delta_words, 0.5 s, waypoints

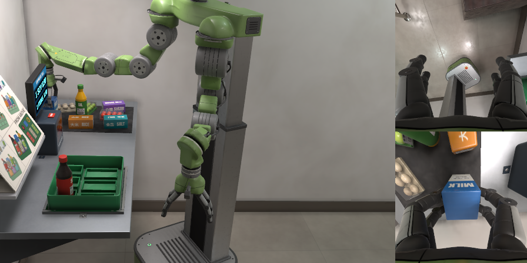R -663 847 1954, 0 100 0, 0 0 -100, 51, tips 18 -33 146, 18 34 146, -18 35 146, -18 -33 146. L 34 842 1127, 0 100 0, -99 0 12, 126, tips 18 74 147, 18 -74 147, -18 -74 147, -18 74 147. Base. Camera 968, 3 44 90, 100 -8 0

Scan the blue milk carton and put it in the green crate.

R right 68 up 65 near 40 ccw 6 close 15t500529490i500459484m500459484r500540484 L right 0 tipaway 0 B500500500
